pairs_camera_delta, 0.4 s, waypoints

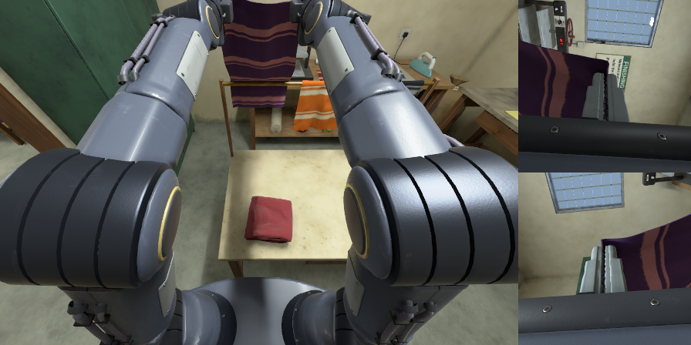R 102 -403 458, -7 -76 64, 0 64 76, 2. L -94 -402 457, 6 -76 64, 1 -64 -77, 2. Base. Head 0 50. Camera 1599, 0 -64 -77

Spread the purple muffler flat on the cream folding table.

R: position x=+0 y=-19 z=-57 rotation rx=+0.4 ry=+0.3 rz=+0.3 grip=-2 | L: position x=-1 y=-19 z=-58 rotation rx=+0.1 ry=+0.0 rz=-0.1 grip=-2 | base forward=+0 left=+0 turn_left=+0.0 | head pan=+0.1 tilt=+0.0
